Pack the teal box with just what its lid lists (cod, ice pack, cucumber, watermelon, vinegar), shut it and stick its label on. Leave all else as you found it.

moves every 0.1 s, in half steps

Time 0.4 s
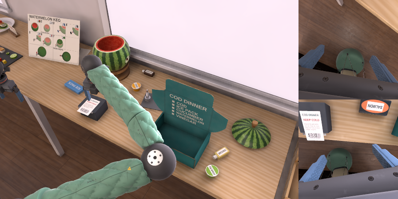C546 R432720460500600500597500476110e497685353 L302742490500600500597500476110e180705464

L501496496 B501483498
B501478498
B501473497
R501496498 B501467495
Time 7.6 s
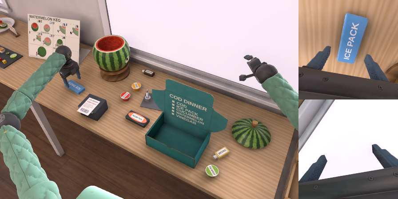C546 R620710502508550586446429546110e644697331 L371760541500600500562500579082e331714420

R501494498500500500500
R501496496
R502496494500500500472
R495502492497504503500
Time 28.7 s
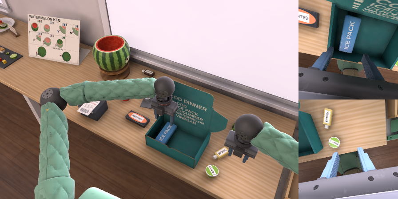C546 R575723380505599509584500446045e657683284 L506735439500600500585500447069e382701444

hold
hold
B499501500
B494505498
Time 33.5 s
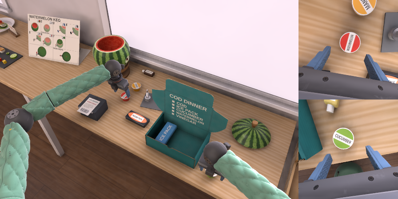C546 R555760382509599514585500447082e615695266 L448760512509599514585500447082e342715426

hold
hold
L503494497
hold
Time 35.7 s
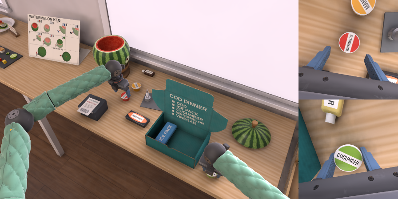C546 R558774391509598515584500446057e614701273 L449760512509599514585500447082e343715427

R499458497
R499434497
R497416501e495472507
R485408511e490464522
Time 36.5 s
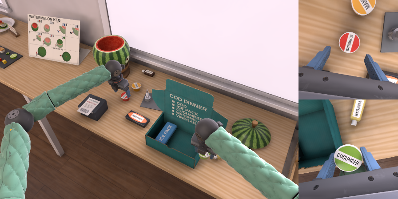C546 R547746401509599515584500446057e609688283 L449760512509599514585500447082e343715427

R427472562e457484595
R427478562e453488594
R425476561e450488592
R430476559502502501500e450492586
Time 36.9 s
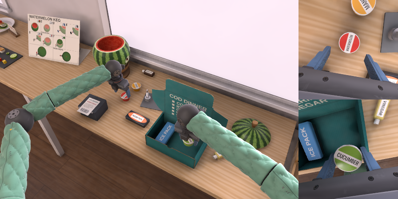C546 R531741415509599514584500446057e600683301 L449760512509599514585500447082e343715427

R437478553e451494578
R452484542
R466488528
R485492511
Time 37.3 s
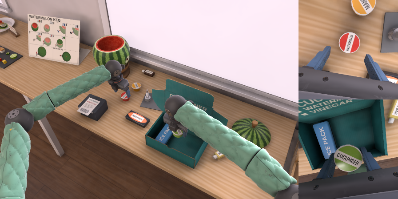C546 R522739424509598515584500446057e592681313 L449760512509599514585500447082e343715427

R496494500
hold
hold
R509508510
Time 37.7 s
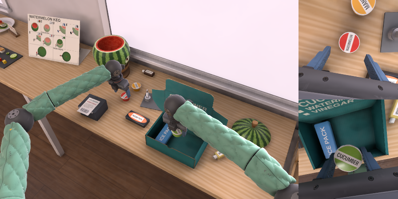C546 R521739424509598515584500446057e591681314 L449760512509599514585500447082e343715427

R519518524
R531532542
R537542555500498500500e484536537
R534558552e484540537
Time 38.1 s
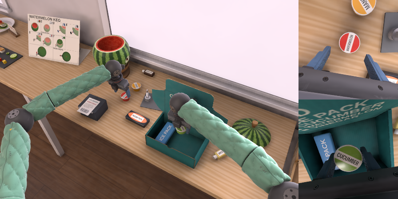C546 R527746433509599514584500446057e590686318 L449760512509599514585500447082e343715427

R526566538e484544537
R516574519e493550525
R505572504e494548521
R500566496e495544518
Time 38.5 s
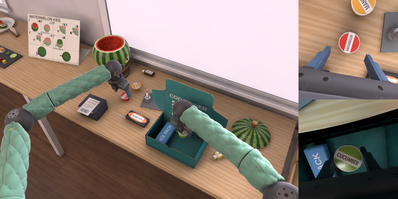C546 R530764439509599515584500446057e589693321 L449760512509599514585500447082e342715427

R500554496
R501544498
R501534498501500498511
R501516498 L501496496
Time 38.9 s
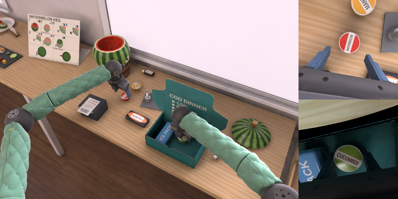C546 R530773439510598515584500446061e589699322 L449760512509599514585500447082e342715427

R499504497
hold
hold
hold
R501478496 L507506509502498501497
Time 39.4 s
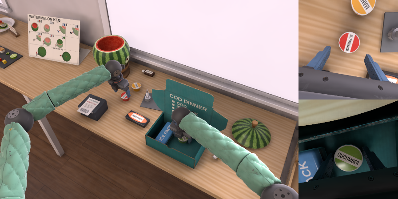C546 R530773439510598515584500446068e589699322 L449760512509599514585500447082e342715427

R501454496 L513518522
R500426496e492474503 L515538523
R498408493e491462501 L510550519501500498494
R502394490e492460499 L507546509
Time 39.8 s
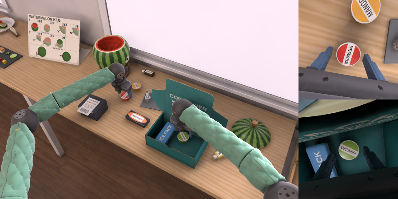C546 R530757438510598515584500446068e589692321 L451770517510598515585500447073e347718428

R510396480500504500492e497462492 L502536501502500501481
R538426461502514501500e516476470 L501518496
R568462445504522501500e535494449
R586496437504526501500e545512438
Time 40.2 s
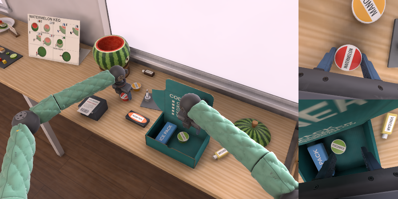C546 R538744431511598516579501439060e594685311 L452773517509598516585500447057e348720428

R588516439504528501500e543518439
R583528440504526501500
R582530437504524501500
R580532436502520501500e537530437
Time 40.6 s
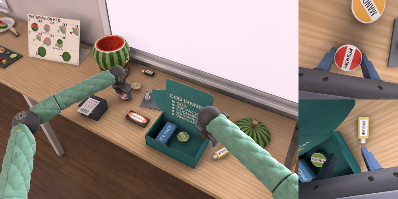C546 R556749418513598516566504425060e604689295 L452773517509598516585500447057e348720428

R576532441502518501500e531524441
R558524456502514501500
R540516468502510501500
R519506484
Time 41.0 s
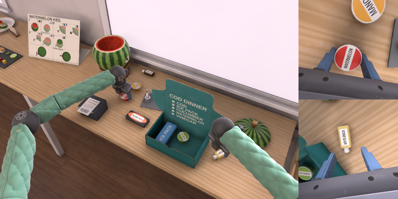C546 R570755408514598516557506418060e610692282 L452773517509598516585501447057e348720428

R505500493
hold
hold
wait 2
L501484498
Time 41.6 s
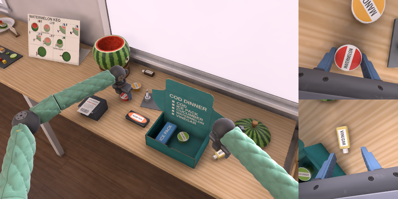C546 R570755408514598516557505418060e611693281 L452773517509598516585501447057e348720428

L501462498
L501426496
L502402488e520464503
L512398468e516462502
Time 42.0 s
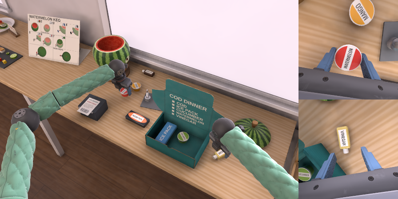C546 R570755408514598516557505418060e611693281 L452760517509598515585500447057e348715428

L524408449e516470502
L540436430e516482502
L550458414e516486502
L553476407
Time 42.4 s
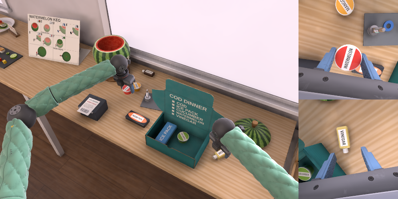C546 R570755408514598516557505418060e611693281 L458747505509598516585501447057e347708427

L556480404
L560484405
L559488407
L560490405e538500508
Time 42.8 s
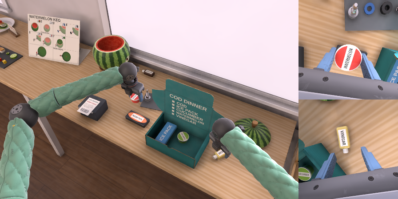C546 R570755408514598516557505418060e611693281 L471743485509598516585501447057e350708428

L561490408e542496508
L563490408e548498508
L563494408e555502508
L565490409e561498508
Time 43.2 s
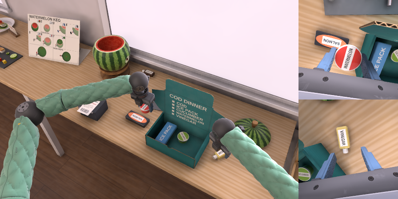C546 R570755408514598516557505418060e611693281 L486742463509598516585501447057e358706429

L565492409e565502508
L564492411e566498506
L566492412
L566490416
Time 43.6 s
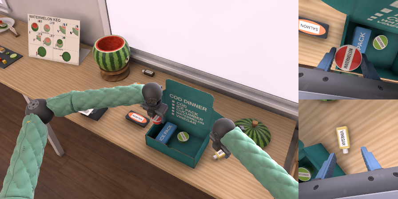C546 R570755407514598516557505418060e611693281 L500741444509598516585501447057e370704430

L568492413
L564492417e575496499
L558492426e572498498
L546492441e563502497
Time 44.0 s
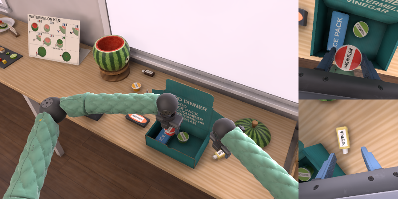C546 R570755407514598516557506418060e611693281 L515740427509598516585501447057e385702430

L534494455e548506497
L515496478e529506498
L503496493e515508499
Le506508500
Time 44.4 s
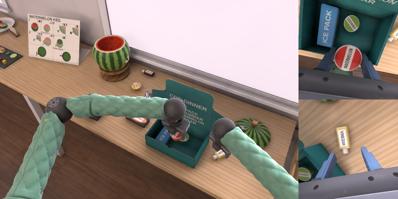C546 R570755408514598516557506418060e611692282 L520739421509598516585501447057e391701430

hold
hold
hold
L496498500
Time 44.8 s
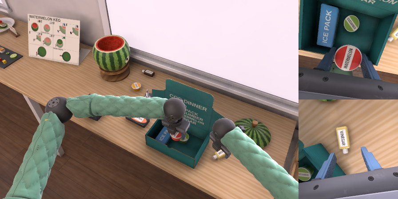C546 R570755407514598516557506418060e611692281 L520739421509598515585501447057e391701430

R498496499 L493498502
hold
L496496499
hold
hold
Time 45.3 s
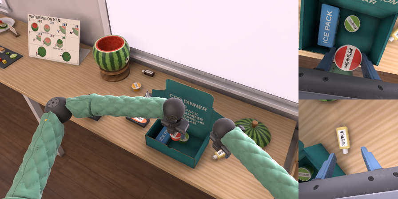C546 R570755407514598516557506418060e611692281 L519739421509598515585501447057e390702430

L502514505498502499500
L506534513
L508558518
L509574516501502498500e510542502
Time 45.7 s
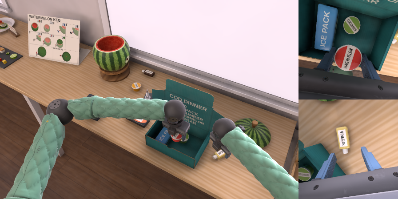C546 R570755407514598516557506418060e611692281 L521747423509599514585500447057e391706430

L505584510
L499578502
L496568499
L497558497
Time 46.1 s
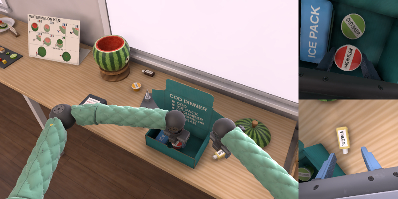C546 R570755408514598516557506418060e611693281 L522764425510598515584500446057e391715430

L498546499
L498538499500500500511e509522499
L498520499
hold
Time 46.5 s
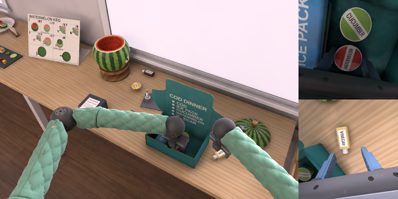C546 R570755408514598516557506418060e611693281 L522772425510598515584500446058e391718430

hold
hold
hold
hold
hold
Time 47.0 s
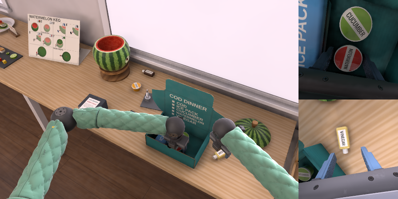C546 R570755407514598516557506418060e611693281 L522773425510598515584500446068e391718430

R496508505 L496476499
R495522513500502500497 L496454499
R494538521e489518539 L496428499
R495550524e489522541 L494410498
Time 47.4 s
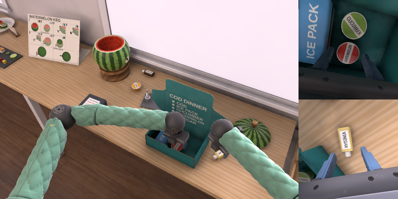C546 R570762411514598516556505418057e610694284 L521762425510598515584500446068e390714430

R499554519501500498496e490526537 L488394498500502500500
R504548512501500498496 L478400500500508500477
R506540507 L454416514500518500500
R505530504500500500478 L429440528497528501500
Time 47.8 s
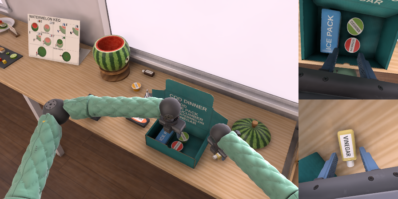C546 R571772414515598516556505418043e609699288 L515743427511598514578500438045e386705430

R499516502 L414458540497534503500e426496502
L416468541499536504500e425496499
L416472541499538502500
L415474542499538502500
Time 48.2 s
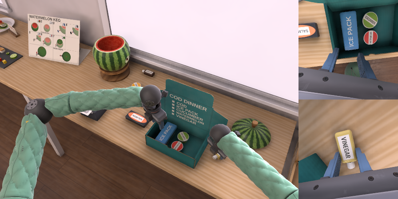C546 R571773414515598516556505418036e609700288 L496736436512599509558500419045e368704430

L413472542499538502500
L416472541499536504500
L414472540499536504500e438498489
L417472539499536502500
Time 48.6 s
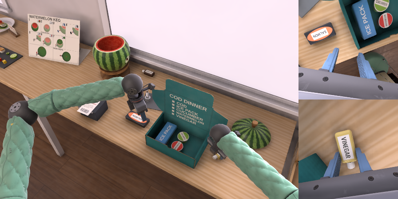C546 R571773414515598516556505418036e609700288 L481731444513599505537500407045e351704428

L414472540499538502500
L417472539499536504500
L418472539500536504500
L424474537501534503500e458498486
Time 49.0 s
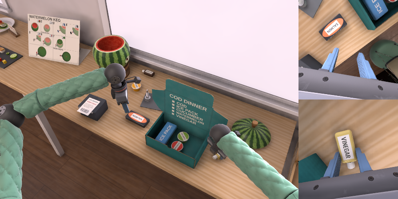C546 R571773414515598516556505417036e609700289 L460725454512599501507500400045e337704424

L438480528499526502500
L456482520499518502500
L480490507499510502500
hold
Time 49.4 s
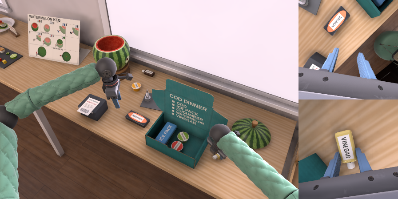C546 R571773414515598516556504417036e609700289 L452723458511599499495499400045e331704422

L501498498
hold
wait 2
L503496497
L504496495
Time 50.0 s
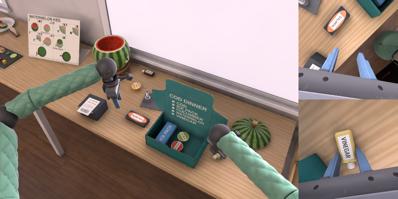C546 R571773414515598516556504417036e609700289 L452723458511599499495499400045e331704422

hold
hold
hold
R495482496
R490460492e495484507
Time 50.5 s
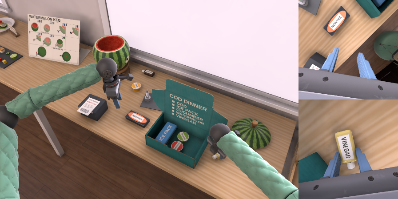C546 R571772414515598516556505418036e609700288 L453723458511599499495499400045e331704422

R483426487
R475404486500498500500
R457400488498490499500
R438410495498484499500e480460529
